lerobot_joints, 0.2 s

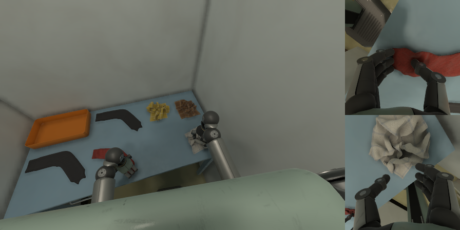R joints -6 5 -7 111 18 -105 115, 423 -235 905, 2 1 -100, -57 -82 -1, 57, tips 0 -38 145, 23 37 147, 0 37 147, -23 37 147. L joints -19 -1 4 109 -25 -91 -117, 339 222 821, -1 0 -100, 75 66 -1, 37, tips 0 28 145, 23 -26 147, 0 -27 146, -23 -27 146. Torso joints 908. Base. Head -9 54. Camera 124 -11 1625, 58 -9 -81, -15 -99 0
{"right_j1.pos": -5.6, "right_j2.pos": 4.8, "right_j3.pos": -6.7, "right_j4.pos": 111.1, "right_j5.pos": 17.5, "right_j6.pos": -104.6, "right_j7.pos": 115.0, "right_grip.pos": 45, "right_thumb_x.pos": 0.0, "right_thumb_y.pos": -38.0, "right_thumb_z.pos": 144.9, "right_index_x.pos": 23.0, "right_index_y.pos": 36.5, "right_index_z.pos": 146.6, "right_middle_x.pos": 0.0, "right_middle_y.pos": 36.7, "right_middle_z.pos": 146.7, "right_ring_x.pos": -23.0, "right_ring_y.pos": 36.6, "right_ring_z.pos": 146.7, "left_j1.pos": -18.8, "left_j2.pos": -1.5, "left_j3.pos": 4.0, "left_j4.pos": 109.0, "left_j5.pos": -25.2, "left_j6.pos": -90.7, "left_j7.pos": -117.5, "left_grip.pos": 30, "left_thumb_x.pos": 0.0, "left_thumb_y.pos": 28.1, "left_thumb_z.pos": 145.0, "left_index_x.pos": 23.0, "left_index_y.pos": -26.2, "left_index_z.pos": 146.6, "left_middle_x.pos": 0.0, "left_middle_y.pos": -26.8, "left_middle_z.pos": 146.4, "left_ring_x.pos": -23.0, "left_ring_y.pos": -26.9, "left_ring_z.pos": 146.2, "t1.pos": 908.2, "forward.pos": 0.0, "left.pos": 0.0, "turn_left.pos": 0.0, "pan.pos": -8.7, "tilt.pos": 54.3}

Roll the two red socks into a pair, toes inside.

{"right_j1.pos": -5.5, "right_j2.pos": 4.8, "right_j3.pos": -6.7, "right_j4.pos": 111.0, "right_j5.pos": 17.5, "right_j6.pos": -104.6, "right_j7.pos": 115.0, "right_grip.pos": 45, "right_thumb_x.pos": 0.0, "right_thumb_y.pos": -38.0, "right_thumb_z.pos": 145.0, "right_index_x.pos": 23.0, "right_index_y.pos": 36.8, "right_index_z.pos": 146.6, "right_middle_x.pos": 0.0, "right_middle_y.pos": 36.3, "right_middle_z.pos": 146.7, "right_ring_x.pos": -23.0, "right_ring_y.pos": 36.2, "right_ring_z.pos": 146.8, "left_j1.pos": -18.7, "left_j2.pos": -1.5, "left_j3.pos": 4.0, "left_j4.pos": 108.7, "left_j5.pos": -25.2, "left_j6.pos": -90.6, "left_j7.pos": -117.5, "left_grip.pos": 28, "left_thumb_x.pos": 0.0, "left_thumb_y.pos": 26.1, "left_thumb_z.pos": 144.4, "left_index_x.pos": 23.0, "left_index_y.pos": -25.2, "left_index_z.pos": 146.6, "left_middle_x.pos": 0.0, "left_middle_y.pos": -25.8, "left_middle_z.pos": 146.4, "left_ring_x.pos": -23.0, "left_ring_y.pos": -26.8, "left_ring_z.pos": 146.2, "t1.pos": 908.1, "forward.pos": 0.0, "left.pos": -0.1, "turn_left.pos": 0.0, "pan.pos": -8.7, "tilt.pos": 54.3}
